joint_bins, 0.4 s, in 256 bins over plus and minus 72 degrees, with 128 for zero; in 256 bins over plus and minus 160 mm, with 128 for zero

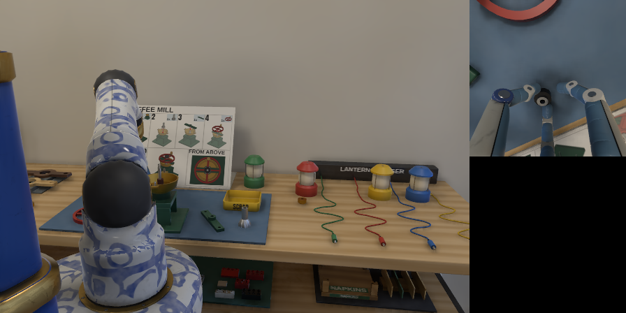R joints -43 61 -6 56 8 63 -9, 522 411 23, -1 0 -100, 70 71 0, 34, tips 0 -22 147, 22 13 147, -25 14 147. Torso joints 435. Base. Camera -398 -445 503, 85 45 -28, 47 -88 0

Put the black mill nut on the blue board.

138 120 137 140 137 118 117 49 128 129 128 124 125 128 126 129 128 128 128 128 128
